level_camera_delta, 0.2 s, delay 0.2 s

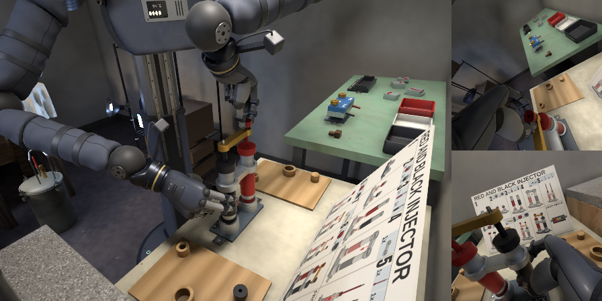R -24 369 471, 70 57 43, 53 -1 -85, 30, tips 15 25 124, 24 71 125, 6 70 125, -10 43 56, -22 42 51. L 30 217 543, 0 100 0, -43 0 -90, 18, tips 16 -29 124, 23 -63 125, 6 -62 125, -10 -43 56, -22 -42 51. Base. Camera 475, -3 47 88, 100 6 0

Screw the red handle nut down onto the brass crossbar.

R500504500500500501485t502534486i498480494m499484494r500500500l501499501 L501497499500477500501t500501500i500499500m500499500r500500500l500500500 B500500500
